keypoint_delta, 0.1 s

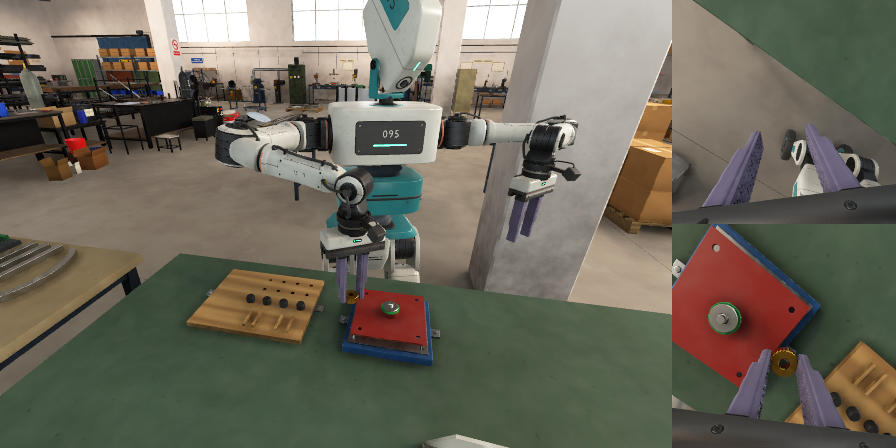R 37 459 589, 0 100 1, -95 0 -32, 32. L 507 403 783, 0 100 0, -85 0 -52, 54. Base. Camera 539, 0 43 90, 100 -1 0

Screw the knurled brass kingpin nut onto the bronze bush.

R550493495493500504508500493 L500499500500501500500501500 B500500500
